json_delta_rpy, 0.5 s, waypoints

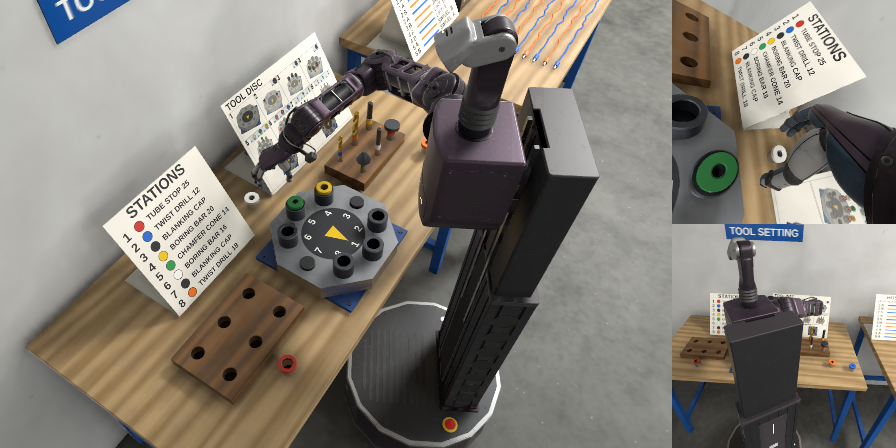R 474 -187 937, -1 0 -100, 96 28 -1, 61, tips 12 2 105, 19 76 106, 5 76 105, -9 35 53, -18 33 48. Base. Camera 259 763 1997, 3 -61 -79, -100 -6 1

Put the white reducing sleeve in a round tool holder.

{"arm": {"position": {"x": 74.2, "y": -35.5, "z": -48.9}, "rotation": {"roll": -0.2, "pitch": -0.3, "yaw": -8.8}, "thumb": {"thumb_x": 0.1, "thumb_y": -0.5, "thumb_z": -0.1}, "index": {"index_x": -0.1, "index_y": 0.5, "index_z": -0.1}, "middle": {"middle_x": 0.4, "middle_y": 0.1, "middle_z": -0.1}, "ring": {"ring_x": 0.0, "ring_y": 0.1, "ring_z": 2.3}, "little": {"little_x": 0.0, "little_y": -0.3, "little_z": 1.8}}}
